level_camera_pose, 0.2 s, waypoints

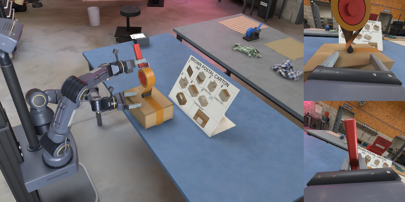R -46 778 1379, 85 0 52, 45 -49 -74, 22. L -78 968 1272, 96 4 29, 29 0 -96, 100. Base. Camera 1083, 0 61 79, 100 -1 0
R488695595585500552545451426022 L480742568596504529529500404100 B500500500

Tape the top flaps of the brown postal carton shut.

R485696600585500553545448427000 L481744568596508528528500404100 B499501500
